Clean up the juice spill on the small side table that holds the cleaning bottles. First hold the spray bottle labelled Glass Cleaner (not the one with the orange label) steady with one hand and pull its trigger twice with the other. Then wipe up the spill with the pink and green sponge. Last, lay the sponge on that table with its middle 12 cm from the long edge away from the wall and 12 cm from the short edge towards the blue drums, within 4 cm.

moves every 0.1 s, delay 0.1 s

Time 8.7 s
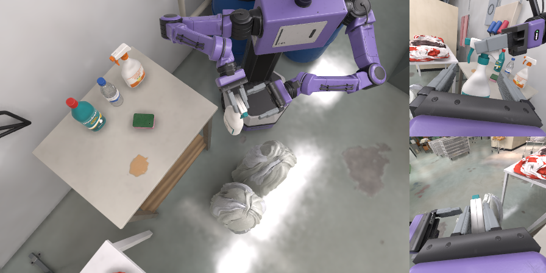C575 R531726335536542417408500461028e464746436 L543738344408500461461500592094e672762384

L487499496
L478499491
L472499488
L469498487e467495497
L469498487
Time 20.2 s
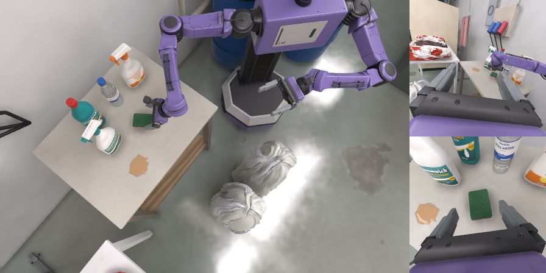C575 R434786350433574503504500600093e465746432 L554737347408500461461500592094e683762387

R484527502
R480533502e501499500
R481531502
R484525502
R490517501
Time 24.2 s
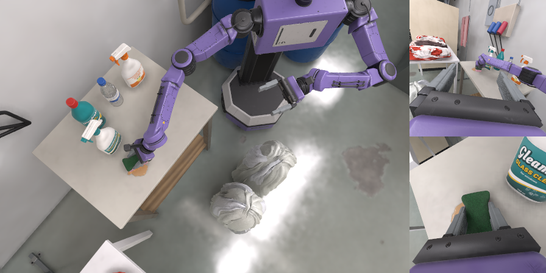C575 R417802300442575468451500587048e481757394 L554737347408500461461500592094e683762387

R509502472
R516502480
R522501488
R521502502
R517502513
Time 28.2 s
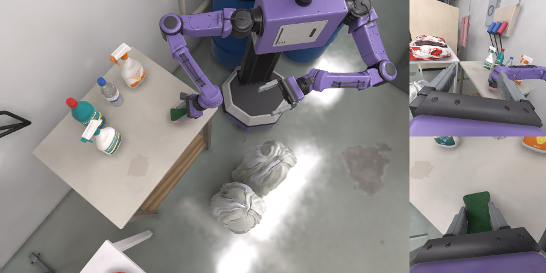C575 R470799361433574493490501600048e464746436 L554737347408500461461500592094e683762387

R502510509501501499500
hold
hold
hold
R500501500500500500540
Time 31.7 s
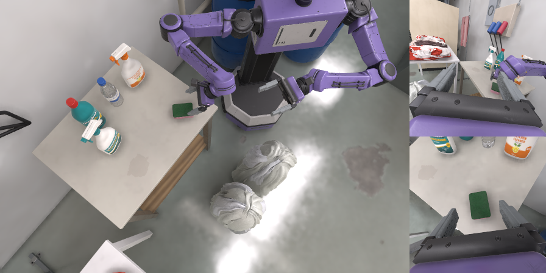C575 R481781364433574494491500600094e465744433 L554737347408500461461500592094e683762387

hold
hold
hold
hold
hold
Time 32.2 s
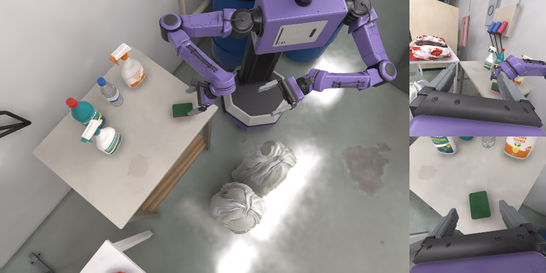C575 R481781364433574494491500600094e465744433 L554737347408500461461500592094e683762387

done
